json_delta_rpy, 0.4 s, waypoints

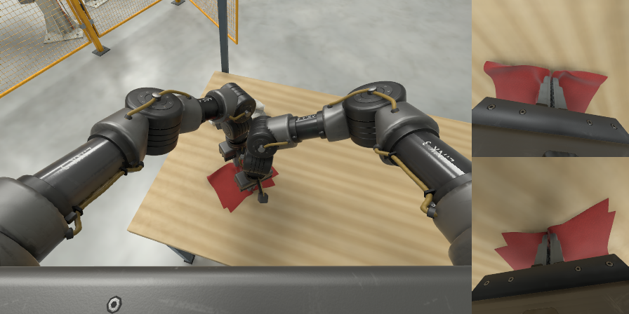R 455 -51 15, 8 4 -100, -46 89 0, 3. L 545 -6 29, -3 -2 -100, 47 -88 0, 3. Base. Head 0 58. Camera 119 0 746, 53 0 -85, 0 -100 0

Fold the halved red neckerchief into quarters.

{"right": {"position": {"x": 0.0, "y": 0.0, "z": -0.7}, "rotation": {"roll": -0.8, "pitch": 1.9, "yaw": 0.5}}, "left": {"position": {"x": 0.2, "y": 0.5, "z": -12.2}, "rotation": {"roll": 0.0, "pitch": -0.1, "yaw": 0.0}, "grip": 0.04}, "base": {"forward": 0.0, "left": 0.0, "turn_left": -0.1}}
